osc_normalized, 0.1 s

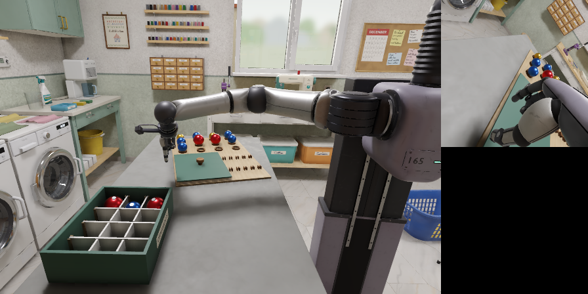R -81 -697 988, 0 -1 -100, -96 -29 0, 34, tips 12 7 105, 13 71 106, 5 36 62, -8 34 55. Base. Camera 695 -394 1315, -93 -13 -34, -15 99 2

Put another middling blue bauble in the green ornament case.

[0.000, 0.000, 0.000, 0.000, 0.000, 0.000, 0.15, 0.000, 0.000, 0.000, 0.000, 0.000, 0.000, 0.000, 0.000, 0.000, 0.000, 0.000, 0.000, 0.000, 0.000, 0.000]
